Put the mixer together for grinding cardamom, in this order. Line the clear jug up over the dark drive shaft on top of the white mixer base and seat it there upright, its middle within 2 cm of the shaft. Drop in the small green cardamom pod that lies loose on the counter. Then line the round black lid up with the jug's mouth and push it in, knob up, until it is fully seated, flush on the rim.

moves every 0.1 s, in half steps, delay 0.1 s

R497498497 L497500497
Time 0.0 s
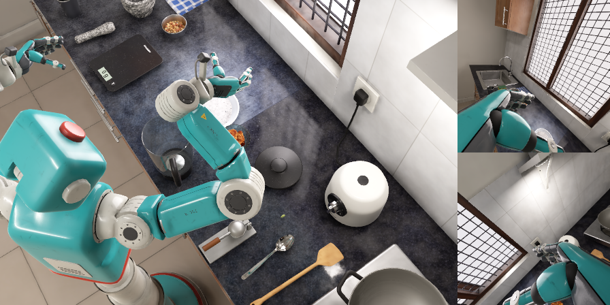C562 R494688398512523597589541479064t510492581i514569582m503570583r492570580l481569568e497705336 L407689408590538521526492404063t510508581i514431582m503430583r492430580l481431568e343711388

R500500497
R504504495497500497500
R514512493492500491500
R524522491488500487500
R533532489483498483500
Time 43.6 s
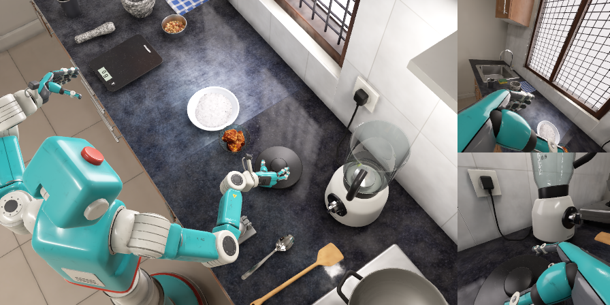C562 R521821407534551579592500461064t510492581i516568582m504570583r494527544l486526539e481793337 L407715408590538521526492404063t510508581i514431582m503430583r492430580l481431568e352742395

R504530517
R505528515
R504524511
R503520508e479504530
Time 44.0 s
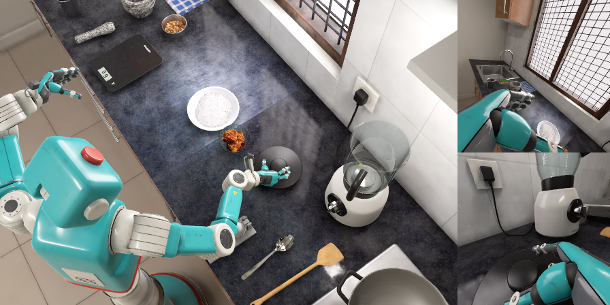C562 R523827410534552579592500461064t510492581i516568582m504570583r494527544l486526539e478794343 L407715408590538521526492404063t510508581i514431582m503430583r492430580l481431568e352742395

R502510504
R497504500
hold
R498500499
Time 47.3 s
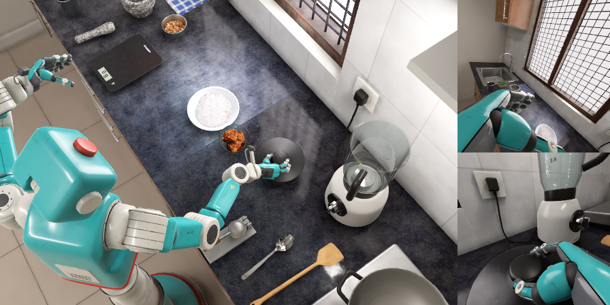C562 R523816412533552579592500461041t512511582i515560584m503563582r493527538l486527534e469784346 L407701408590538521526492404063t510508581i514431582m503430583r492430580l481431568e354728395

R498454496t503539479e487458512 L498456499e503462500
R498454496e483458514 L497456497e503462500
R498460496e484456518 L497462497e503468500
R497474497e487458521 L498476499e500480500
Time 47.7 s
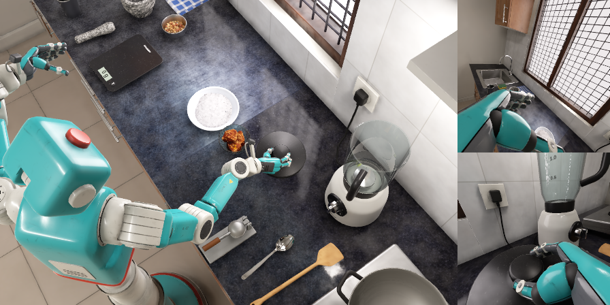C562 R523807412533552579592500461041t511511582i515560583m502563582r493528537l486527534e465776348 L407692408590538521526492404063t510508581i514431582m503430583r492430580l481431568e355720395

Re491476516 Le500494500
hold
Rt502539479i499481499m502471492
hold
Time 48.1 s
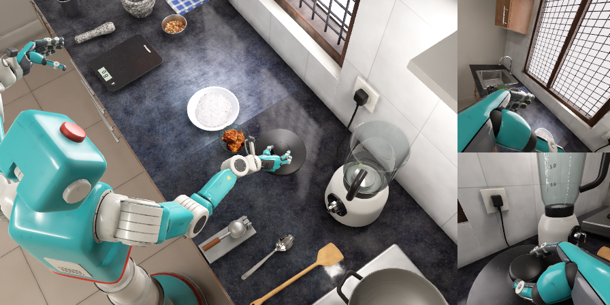C562 R523805412533552579592500461041t511511582i515560583m502563582r493528537l486528534e464773350 L407690408590538521526492404063t510508581i514431582m503430583r492430580l481431568e355719395

hold
R501478496500502500500
R504458493 L498498496
R505436488501502498500e506506484
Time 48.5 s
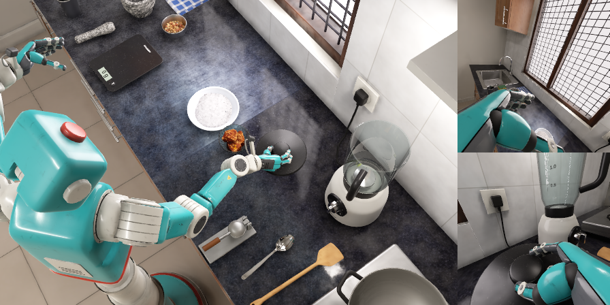C562 R523802411534552578592500460041t508511582i516559584m504563582r493528537l486528534e464773349 L407690408590538521526492404063t510508581i514431582m503430583r492430580l481431568e355719395

R508420485501504498500e512504484
R509406484500504500500
R510398482500504500500t507540479i497482499
R510396482500504500500
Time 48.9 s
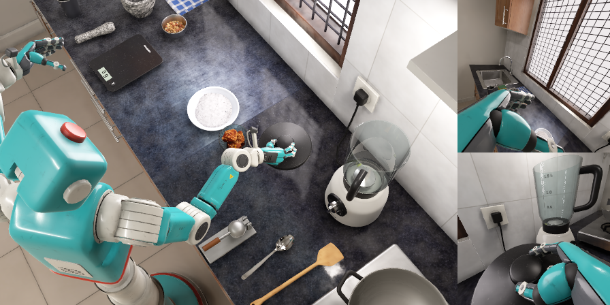C562 R525785409536552577591500458041t507511582i516559584m504563582r493528537l486528534e466774345 L407690408590538521526492404063t510508581i514431582m503430583r492430580l481431568e355719395

R510396482500504500500
R512396484501506498500t508540478e530478518
R513396482501506498500e534472522
R517398480500506500500e536466529
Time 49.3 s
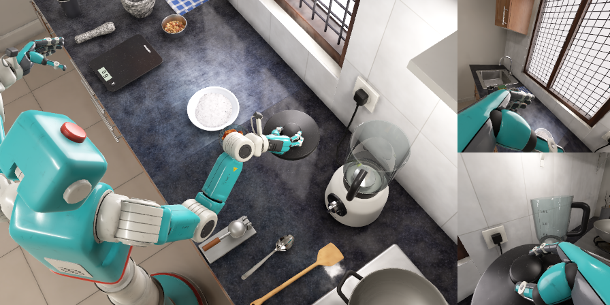C562 R528764406539552576589500454041t509511582i516559584m504563582r493528537l486528534e472770348 L407690408590538521526492404063t510508581i514431582m503430583r492430580l481431568e355719395

R523400477500506500500e539460531
R532404475501508498500e542454528
R541410472501508498500
R556424466500508500500
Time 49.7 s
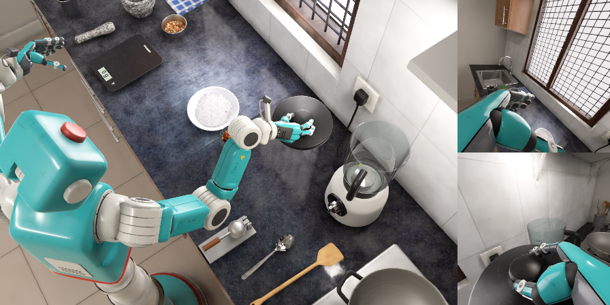C562 R535743401543552574587500450041t510511582i516560584m504563582r493528537l486528534e480761354 L407690408590538521526492404063t510508581i514431582m503430583r492430580l481431568e355719395

R571440461500508500500
R582460458501508498500
R588478457501508498500
R589494459
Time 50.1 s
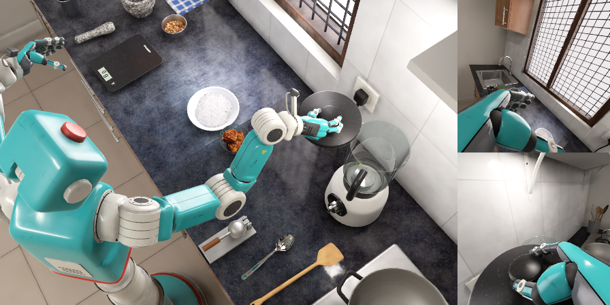C562 R551733394547551572584500445041t511511582i516560584m504563582r493528537l486528534e489750353 L407690408590538521526492404063t510508581i514431582m503430583r492430580l481431568e355719395

R590506461500506500500
R581514468
R571516474500504497500
R550516482
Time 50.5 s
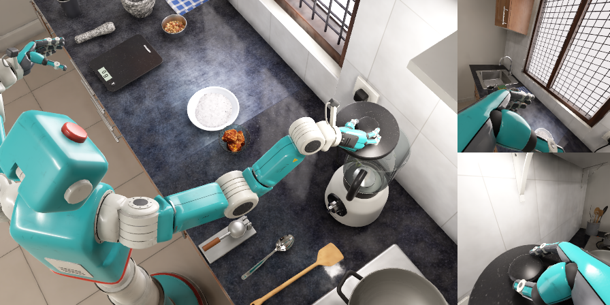C562 R570734387549552570582500442041t511511582i516560584m504563582r493528537l486528534e495740351 L407690408590538521526492404063t510508581i514431582m503430583r492430580l481431568e355719395

R530514489500502500500
R514508493500502500500
hold
hold
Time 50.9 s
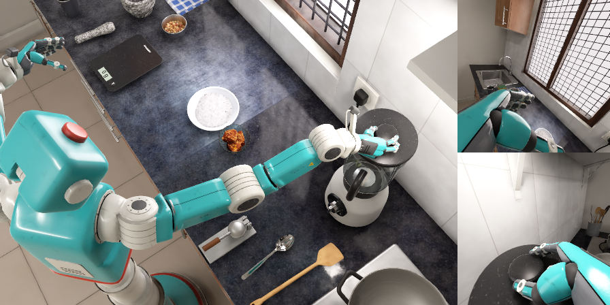C562 R577737385550551569581500441041t511511582i516560584m504563582r493528537l486528534e496734351 L407690408590538521526492404063t510508581i514431582m503430583r492430580l481431568e355719395

Ri496482498
hold
hold
hold
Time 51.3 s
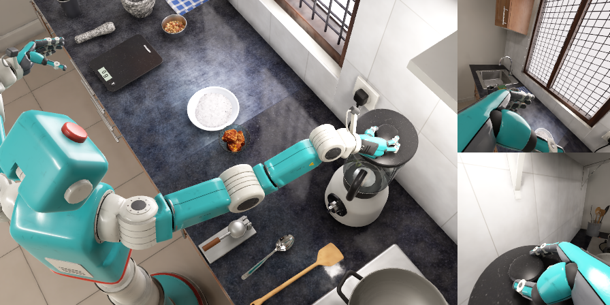C562 R577737385551551569581500441041t511511582i514560584m503563582r493528537l486528534e496734351 L407690408590539521526492404063t510508581i514431582m503430583r492430580l481431568e355719395

R491500495
R490506494497500500500t503539479
R490508494
R490508496
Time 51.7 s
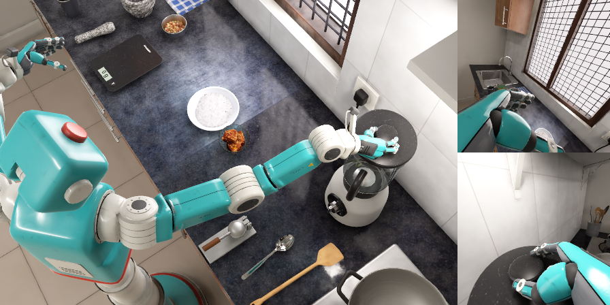C562 R576738385551552569581499441041t511511582i514560584m503563582r493528537l486528534e496736350 L407690408590539521526492404063t510508581i514431582m503430583r492430580l481431568e355719395

R490508496
R491508495497500500500
R494508495t502539479
R494508495500500500500
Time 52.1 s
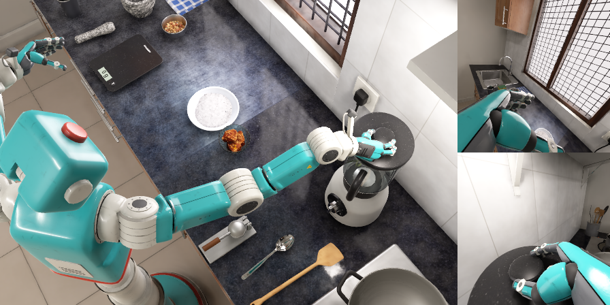C562 R576740384550553568581498441041t511511582i514560584m503563582r493528537l486528534e496738350 L407690408590539521526492404063t510508581i514431582m503430583r492430580l481431568e355719395

R493506496
R494506498
R495506496
R495506496
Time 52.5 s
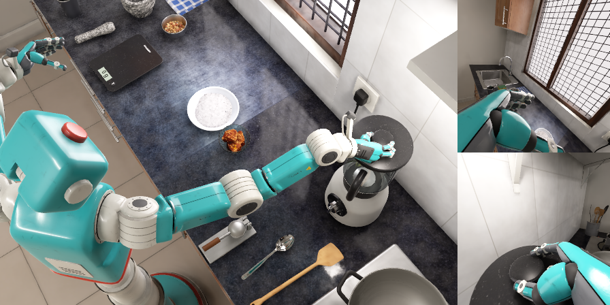C562 R576742385550553568581499441041t509511582i514560584m503563582r493528537l486528534e495739350 L407690408590538521526492404063t510508581i514431582m503430583r492430580l481431568e355719395

R495506496
R493506496
R493504496
R494506498
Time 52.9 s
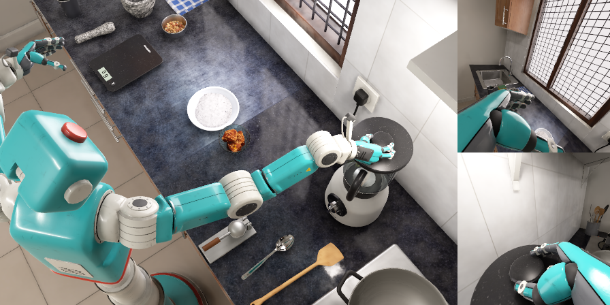C562 R575744384551553568581498441041t509511582i515560584m503563582r493528537l486528534e495740350 L407690408590538521526492404063t510508581i514431582m503430583r492430580l481431568e355719395

R497508497
R497510497
R497512497
R500500497500500500500
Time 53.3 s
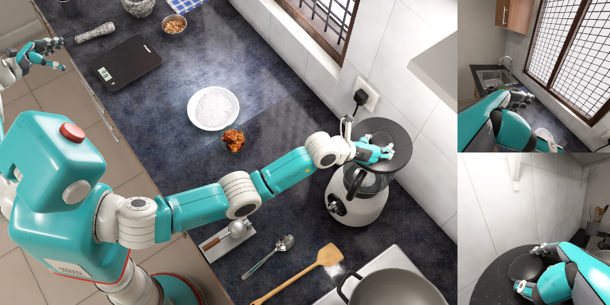C562 R575744384551552568581498441041t510511582i516560584m504563582r493528537l486528534e495740349 L407690408590538521526492404063t510508581i514431582m503430583r492430580l481431568e355719395

R498498499
hold
hold
hold
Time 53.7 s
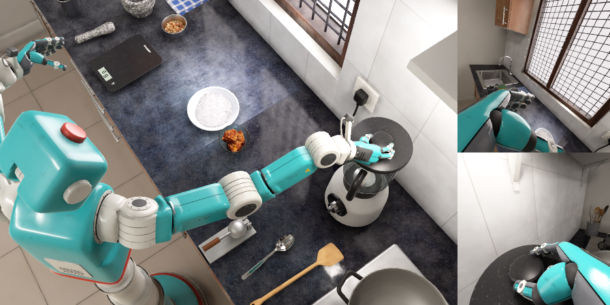C562 R575744384551552568581498441041t510511582i515560584m504563582r493528537l486528534e495740350 L407690408590538521526492404063t510508581i514431582m503430583r492430580l481431568e355719395

hold
R495498496500500500500
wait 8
Rt500525492i499490500m502482498
Rt500502500i500499500m500498500
Rt500498500i500502500m500502500
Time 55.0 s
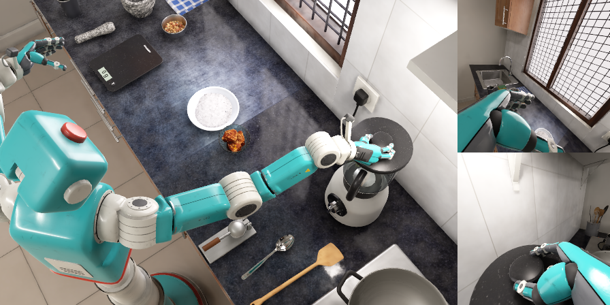C562 R576744384551553568581498441042t510510582i515560584m504564583r493528537l486528534e495740349 L407690408590538521526492404063t510508581i514431582m503430583r492430580l481431568e355719395

Rt500496499i499504500m500504500
Rt500489499i499506500m500505500r500500501l500500501
Rt500479497i500508498m501505500r500500502
R495498496t500484499i500508497m501502500r500499502l500499503
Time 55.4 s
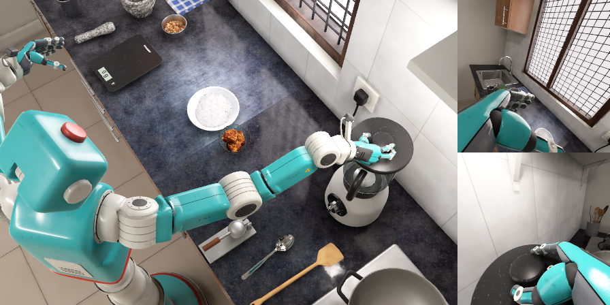C562 R575744384551552568581498441059t509499582i515565583m503570583r493528538l486528535e495740349 L407690408590538521526492404063t510508581i514431582m503430583r492430580l481431568e355719395

Rt500492499i500507497r500499504l500499502
Rt501500500i500507497l500499502
Ri500504499l501499503
Rt500501501i501501500r500500501l501499504
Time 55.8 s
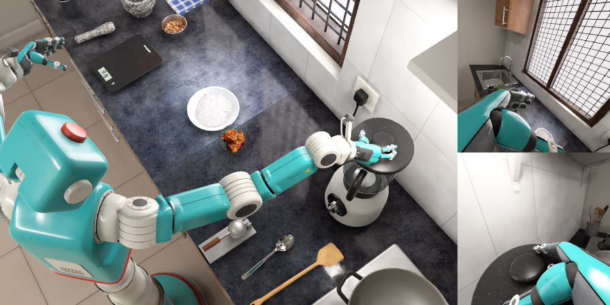C562 R576744384551553568581498441064t510491581i515570582m504570583r494527542l486526537e495740349 L407690408590539521526492404063t510508581i514431582m503430583r492430580l481431568e355719395

Rr500500501
Rr500500501l500500503
Ri500499500r500500501
hold
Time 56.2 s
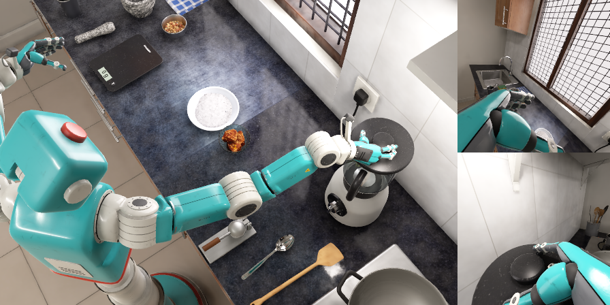C562 R575744384551553568581498441064t510492581i516570582m504570583r494527543l487525541e495740349 L407690408590538521526492404063t510508581i514431582m503430583r492430580l481431568e355719395

hold
hold
Rl499500500
R491494495
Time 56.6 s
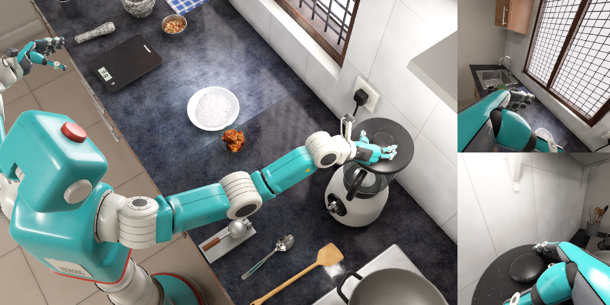C562 R575744384551553568581498441064t510492581i516570582m504570583r494527544l486525541e495740349 L407690408590539521526492404063t510508581i514431582m503430583r492430580l481431568e355719395

R482484493502500501500
R472476489l500500499
R461470484
R447468478
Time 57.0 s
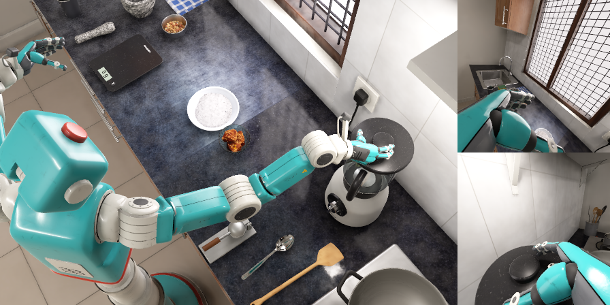C562 R571740382551553568581499441064t510492581i516570582m504570583r494527543l486525540e494745348 L407690408590539521526492404063t510508581i514431582m503430583r492430580l481431568e355719395

R436470473l500500499
R428474469
R425474467
R434476469
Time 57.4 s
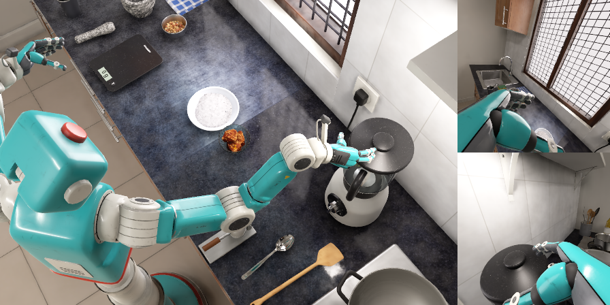C562 R557734377551553568581499441064t510492581i516570582m504570583r494527543l486525539e490754345 L407690408590539521526492404063t510508581i514431582m503430583r492430580l481431568e355719395

R449482477
R468488485
R484494494
hold
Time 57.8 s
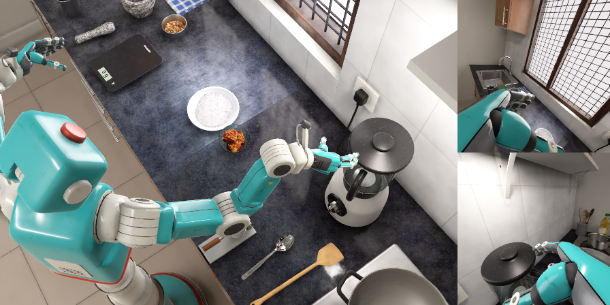C562 R550732373551553568581499441064t510492581i516570582m504570583r494527543l486525539e489757345 L407690408590538521526492404063t510508581i514431582m503430583r492430580l481431568e355719395

R497498497
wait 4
R494498498
hold
hold
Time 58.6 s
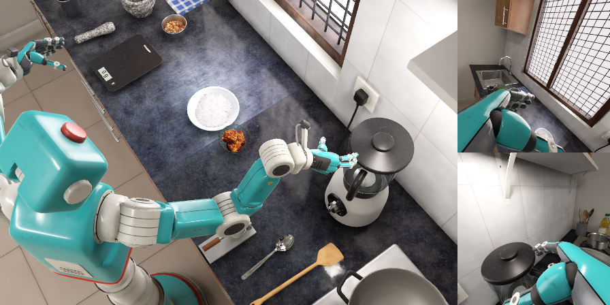C562 R550732373551553568581498441064t510492581i516570582m504570583r494527543l486525539e489757345 L407690408590538521526492404063t510508581i514431582m503430583r492430580l481431568e355719395

hold
hold
hold
hold
